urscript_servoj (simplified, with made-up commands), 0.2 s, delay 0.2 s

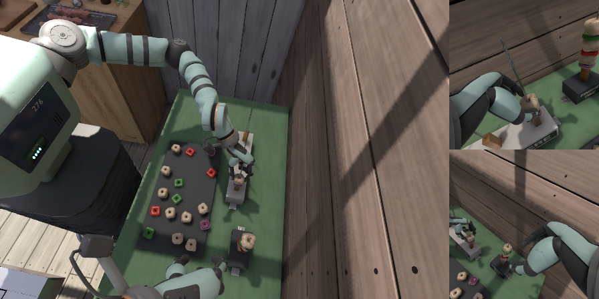R joints 93 80 -59 98 -97 74 -160, 545 -211 374, -8 41 -91, 98 18 0, 19, tips 13 17 104, 13 62 105, 5 36 62. L joints 72 44 -60 93 69 -63 93, 599 40 142, -1 -46 -89, -100 2 0, 13, tips 15 -22 104, 13 -58 105, 5 -38 52. Torso joints 236. Base. Camera 566 -229 751, -4 51 -86, 98 17 6
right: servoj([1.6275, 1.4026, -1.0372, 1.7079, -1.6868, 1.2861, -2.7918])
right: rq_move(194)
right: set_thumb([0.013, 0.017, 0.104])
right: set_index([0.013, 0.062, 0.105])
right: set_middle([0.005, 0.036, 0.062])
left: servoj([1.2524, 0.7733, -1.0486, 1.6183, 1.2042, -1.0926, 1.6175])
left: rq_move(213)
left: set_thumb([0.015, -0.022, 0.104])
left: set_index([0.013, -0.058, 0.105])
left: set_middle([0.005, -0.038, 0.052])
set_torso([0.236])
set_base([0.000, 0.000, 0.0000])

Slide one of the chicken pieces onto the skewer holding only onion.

right: servoj([1.6285, 1.4002, -1.0379, 1.7042, -1.6868, 1.2874, -2.7937])
right: rq_move(193)
right: set_index([0.013, 0.061, 0.105])
right: set_middle([0.005, 0.036, 0.061])
left: servoj([1.2367, 0.7639, -1.0548, 1.6089, 1.1822, -1.0795, 1.6140])
left: rq_move(255)
left: set_thumb([0.013, -0.040, 0.098])
left: set_index([0.016, -0.039, 0.099])
set_base([0.000, 0.000, -0.0001])
